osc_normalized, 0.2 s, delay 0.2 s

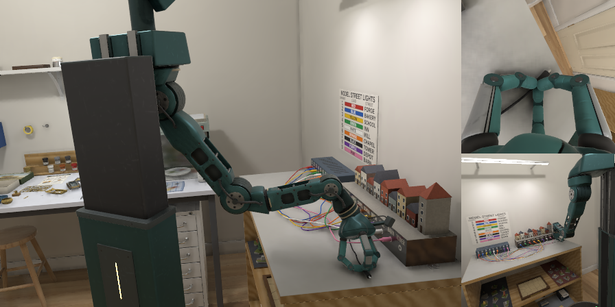R 180 -529 6, -51 -30 -81, -79 54 29, 2, tips 0 -11 136, 6 4 133, -9 5 136. Base. Camera -766 -664 572, 85 47 -24, 47 -88 -7

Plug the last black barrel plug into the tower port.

[0.000, 0.001, 0.071, 0.000, 0.000, 0.000, 1.00, 0.000, 0.008, -0.006, -0.009, -0.008, -0.007, 0.013, -0.006, -0.012, 0.000, 0.000, 0.000]
